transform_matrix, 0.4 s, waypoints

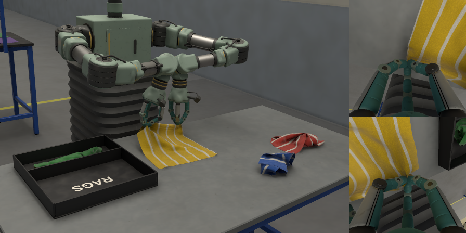R 345 -41 85, -11 -28 -95, -72 -64 27, 0, tips 0 -10 145, 6 2 145, -7 4 146. L 330 126 57, 0 0 -100, 74 -67 0, 0, tips 0 7 146, 6 -5 147, -6 -4 147. Base. Camera 1593 -843 655, -75 57 -34, 59 81 4
right matrix: 0.689 -0.717 -0.107 0.345 -0.712 -0.643 -0.283 -0.041 0.134 0.271 -0.953 0.085; gripper: 0.000; thumb: 0.000 -0.010 0.145; index: 0.006 0.002 0.145; middle: -0.007 0.004 0.146
left matrix: 0.668 0.744 0.001 0.330 0.744 -0.668 0.003 0.126 0.003 -0.001 -1.000 0.057; gripper: 0.000; thumb: 0.000 0.007 0.146; index: 0.006 -0.005 0.147; middle: -0.006 -0.004 0.147
base: 0.000 0.000 0.000

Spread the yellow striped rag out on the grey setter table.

right matrix: 0.716 -0.688 -0.115 0.338 -0.683 -0.657 -0.319 -0.040 0.144 0.308 -0.941 0.086; gripper: 0.025; thumb: 0.000 0.010 0.131; index: -0.022 -0.013 0.120; middle: 0.023 -0.013 0.120
left matrix: 0.669 0.744 0.000 0.326 0.743 -0.669 0.003 0.126 0.002 -0.002 -1.000 0.055; gripper: 0.033; thumb: 0.000 -0.018 0.129; index: -0.024 0.014 0.120; middle: 0.024 0.014 0.120
